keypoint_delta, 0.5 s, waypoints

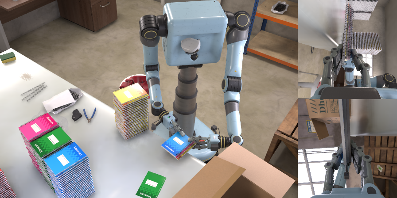R 163 1242 1056, 55 6 -83, -4 100 5, 16. L 196 1244 1022, -100 4 5, -4 -100 0, 17. Camera 2036, -1 68 73, 100 1 0

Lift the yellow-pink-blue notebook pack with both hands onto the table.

R501511500496515499498482497 L500512501500515500499482499
